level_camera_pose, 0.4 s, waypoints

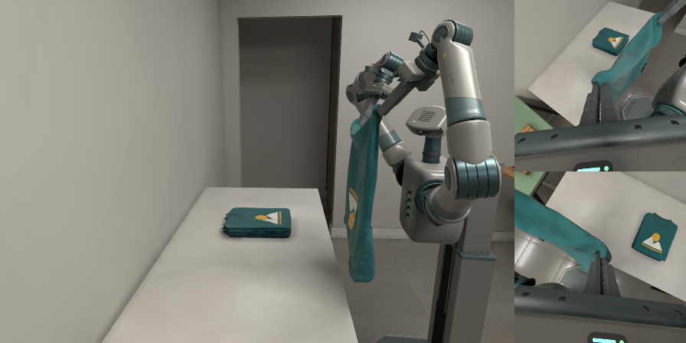R 412 214 1479, -44 89 -11, -24 0 97, 2. L 368 121 1092, -40 73 56, 82 0 58, 4. Base. Camera 819, 0 27 96, 100 1 0
R603553620456589489476500597002 L592530523460573556582500558004 B500500500

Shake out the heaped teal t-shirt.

R605555620459591490476500597001 L594532523463574556583500556000
